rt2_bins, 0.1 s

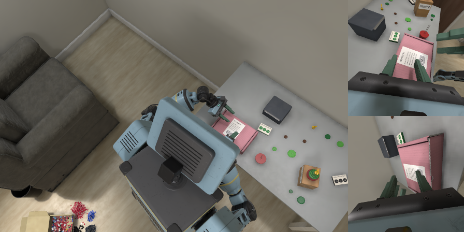R 411 46 144, 78 13 -61, -60 -10 -79, 50. L 482 151 138, 24 -75 -62, -95 -30 -1, 46. Base. Camera 53 -243 1689, 12 36 -92, 76 -63 -15

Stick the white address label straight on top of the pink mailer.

0 128 121 133 128 130 128 92 126 144 135 128 128 128 87 128 128 128
